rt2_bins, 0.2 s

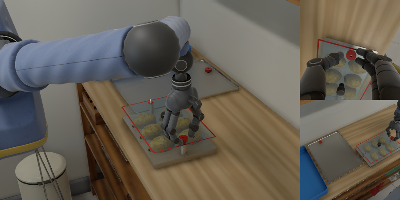R 579 -329 90, 1 0 -100, -97 -22 -1, 34, tips 0 -29 177, 15 27 178, -15 27 178. Base. Camera 68 -1606 958, 27 84 -47, 94 -33 -6

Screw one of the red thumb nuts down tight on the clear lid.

0 128 128 128 128 129 202 198 128 128 128 128 128 128 128 128 128 128 128 128
